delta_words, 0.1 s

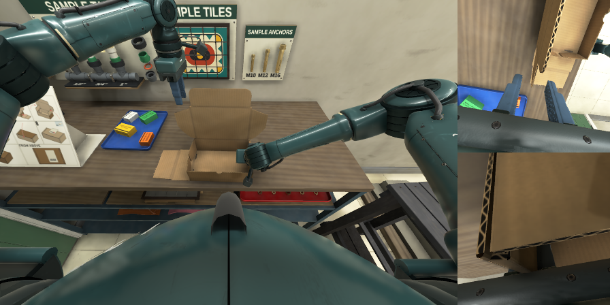R 83 485 385, 2 79 61, -100 0 3, 9. L -156 264 457, -1 100 -4, -5 -4 -100, 34. Base. Head 0 50. Camera 1314, 0 76 64, 100 0 0

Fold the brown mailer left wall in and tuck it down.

R down 1 tipaway 0 close 9 L right 28 down 4 ccw 1 close 3 B500500500
